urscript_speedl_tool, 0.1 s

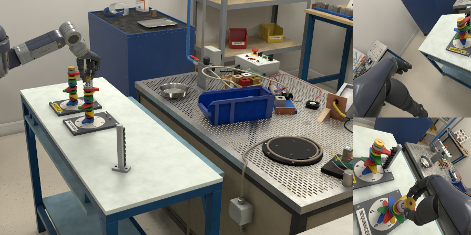R -348 675 1865, 0 100 0, 39 0 92, 22, tips 15 27 124, 24 64 125, 6 65 125, -10 42 56, -22 42 51. L -727 544 1794, 0 100 0, 5 0 -100, 96, tips 15 12 123, 21 -106 124, 4 -106 125, -13 -107 122, -28 -104 102. Base. Camera 886, 1 41 91, 100 -2 0

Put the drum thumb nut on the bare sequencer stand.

speedl(in_tool([0.004, 0.003, 0.024, 0.00, 0.00, 0.00]), a=5) # right
rq_move(234) # right
set_thumb([0.000, 0.000, 0.000]) # right
set_index([0.000, 0.000, 0.000]) # right
set_middle([0.000, 0.000, 0.000]) # right
set_ring([0.000, 0.000, 0.000]) # right
set_little([0.000, 0.000, 0.000]) # right
speedl(in_tool([0.000, 0.000, 0.000, 0.00, 0.00, 0.00]), a=5) # left
rq_move(0) # left
set_thumb([0.000, 0.000, 0.000]) # left
set_index([0.000, 0.000, 0.000]) # left
set_middle([0.000, 0.000, 0.000]) # left
set_ring([0.000, 0.000, 0.000]) # left
set_little([0.000, 0.000, 0.000]) # left
set_base([0.000, 0.000, 0.00])
